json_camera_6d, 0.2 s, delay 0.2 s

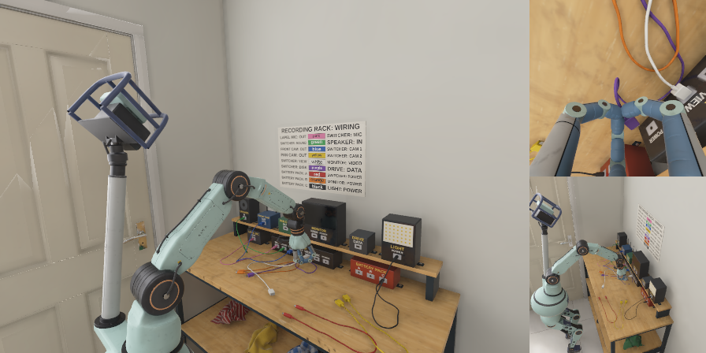R 174 387 1192, 20 95 24, 68 -31 66, 0, tips 0 -1 132, 9 8 131, -9 5 131. Base. Camera 628, -5 -99 -15
{"arm": {"position": [0.174, 0.387, 1.192], "rotation": [-0.705, -0.032, 0.708, 0.681, -0.309, 0.664], "gripper": 0.000, "thumb": [0.000, -0.001, 0.132], "index": [0.009, 0.008, 0.131], "middle": [-0.009, 0.005, 0.131]}, "base": [0.000, 0.000, 0.000]}

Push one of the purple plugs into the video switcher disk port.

{"arm": {"position": [0.198, 0.407, 1.221], "rotation": [-0.950, 0.029, 0.312, 0.282, -0.351, 0.893], "gripper": 0.001, "thumb": [0.000, 0.012, 0.122], "index": [-0.005, -0.003, 0.119], "middle": [0.006, -0.004, 0.119]}, "base": [0.000, 0.000, 0.000]}
